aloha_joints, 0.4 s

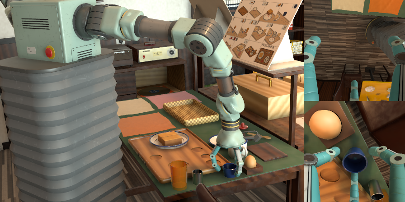R joints 63 85 -123 90 -103 34 2, 225 -590 29, 0 0 -100, -100 5 0, 68, tips 0 -42 147, 37 21 146, -36 21 147. L joints 112 64 -85 113 -124 140 -91, 393 342 484, 0 0 -100, 0 -100 0, 142, tips 0 82 147, 71 -41 147, -71 -41 147. Torso joints 504. Base. Camera -961 -1205 702, 75 60 -30, 61 -79 -6
[1.960, 1.125, -1.479, 1.981, -2.168, 2.443, -1.590, 1.00, 0.000, 0.082, 0.147, 0.071, -0.041, 0.147, -0.071, -0.041, 0.147, 1.094, 1.485, -2.147, 1.566, -1.792, 0.596, 0.030, 0.48, 0.000, -0.042, 0.147, 0.037, 0.021, 0.146, -0.036, 0.021, 0.147, 0.504, 0.000, 0.000, 0.000]

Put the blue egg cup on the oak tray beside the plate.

[1.960, 1.125, -1.479, 1.981, -2.168, 2.443, -1.590, 1.00, 0.000, 0.082, 0.147, 0.071, -0.041, 0.147, -0.071, -0.041, 0.147, 1.094, 1.486, -2.147, 1.567, -1.792, 0.597, 0.031, 0.31, 0.000, -0.030, 0.147, 0.027, 0.015, 0.146, -0.026, 0.015, 0.147, 0.504, 0.000, 0.000, 0.000]
